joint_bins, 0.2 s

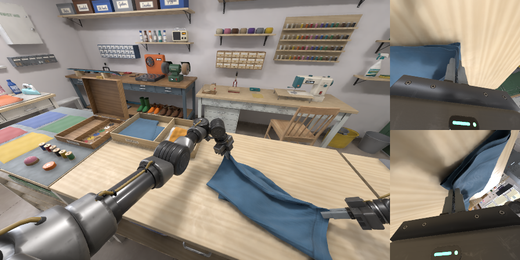R joints 96 71 -122 90 -39 44 70, 469 -412 907, 6 74 -67, -78 46 43, 3. L joints 69 -14 -3 23 -67 -71 -42, 681 -44 914, 9 -38 -92, 83 -49 28, 3. Torso joints 739. Base. Camera 136 20 1452, 80 19 -57, 23 -97 0

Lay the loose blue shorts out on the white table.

127 124 128 122 126 135 130 0 144 121 150 90 187 111 71 1 127 128 128 128
